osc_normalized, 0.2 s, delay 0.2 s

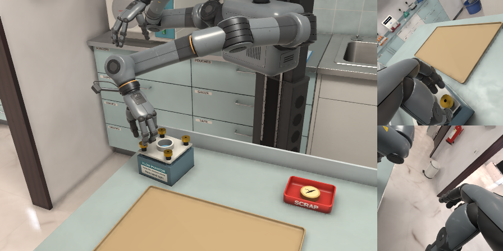R 477 -225 1188, 1 0 -100, 100 0 1, 96, tips 17 -13 122, 29 106 123, 6 107 125, -18 107 121. L 666 99 995, -1 0 -100, 5 -100 0, 40, tips 17 -18 123, 26 -75 124, 6 -75 124, -13 -40 66. Base. Camera 1141 962 1570, -53 -70 -49, -78 62 -3

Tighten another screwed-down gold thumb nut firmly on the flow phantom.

[0.000, 0.000, 0.000, 0.000, 0.000, 0.000, -1.00, 0.000, 0.000, 0.000, 0.000, 0.000, 0.000, 0.000, 0.000, 0.000, 0.000, 0.000, 0.000, -0.004, -0.001, -0.053, 0.000, 0.000, 0.000, 0.31, 0.000, -0.047, -0.003, -0.001, 0.010, 0.000, 0.000, 0.021, -0.003, 0.000, 0.000, 0.000, 0.000, 0.000, 0.000]
